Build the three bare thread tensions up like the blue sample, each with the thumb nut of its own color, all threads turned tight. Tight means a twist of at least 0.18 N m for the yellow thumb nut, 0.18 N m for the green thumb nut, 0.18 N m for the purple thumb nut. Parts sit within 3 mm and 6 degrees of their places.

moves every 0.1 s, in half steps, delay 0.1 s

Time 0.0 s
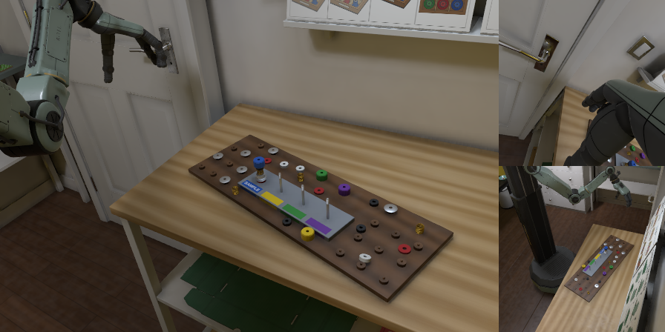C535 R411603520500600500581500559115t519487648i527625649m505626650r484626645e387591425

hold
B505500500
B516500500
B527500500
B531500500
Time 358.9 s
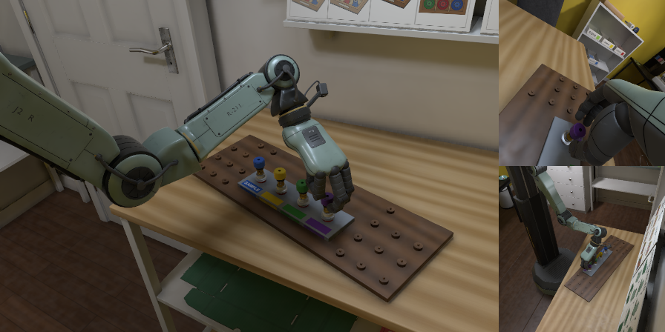C535 R522647425500600500549500413037t518528648i530585650m508584650r486550574e436601398

R500494500500498500500
R500484500500494500500
R500470500500488500500
R500456500500484500500
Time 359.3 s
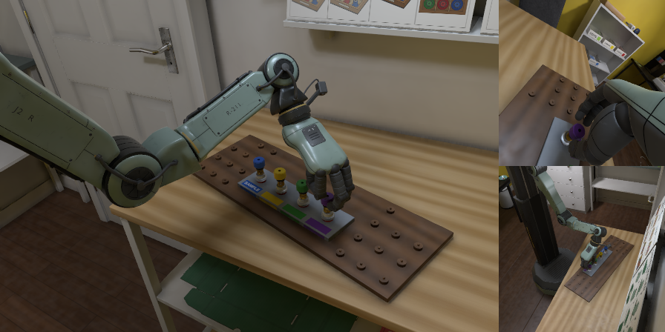C535 R522645425500600500551500414036t519528648i531584650m508584650r486548579e436601397

R499438498500480500500
R499426498500474500500
R500422500500472500500
R501422502500472500500
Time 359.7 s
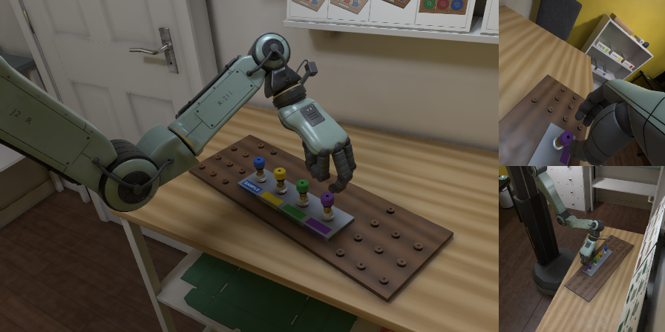C535 R522632425500600500564500423036t519528648i531584650m508584650r486548579e434602396

R501430502500476500500
R500444500498480501500
R500464500498486501500
R500478500501492502500
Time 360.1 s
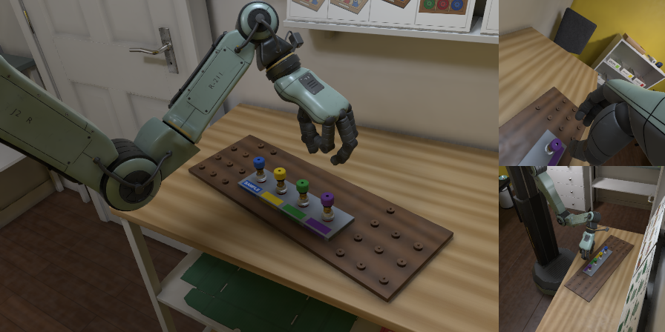C535 R522616425500600500578500437036t519528648i531584650m508584650r486548579e436601397

R500490500
R500498500500500500500
R500500500
hold
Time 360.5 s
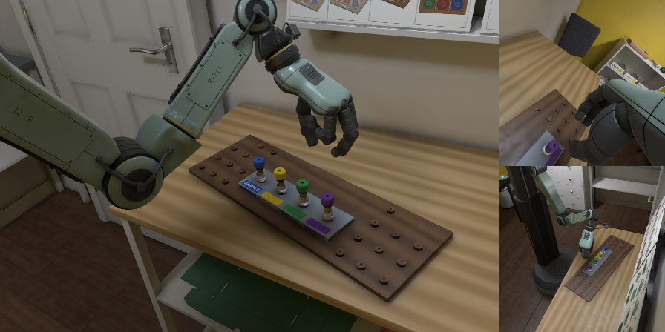C535 R522614425500600500579500439036t519528648i531584650m508584650r486548579e436601397

hold
hold
hold
hold
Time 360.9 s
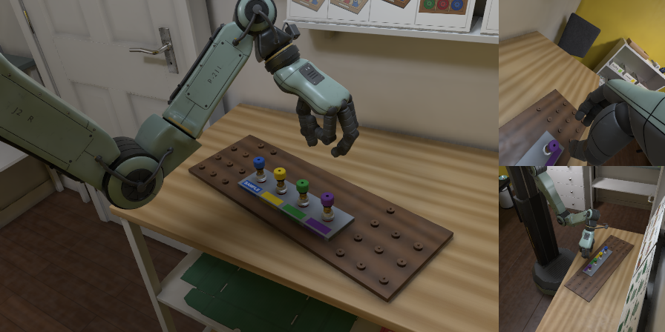C535 R522614425500600500579500439036t519528648i531584650m508584650r486548579e436601397

hold
hold
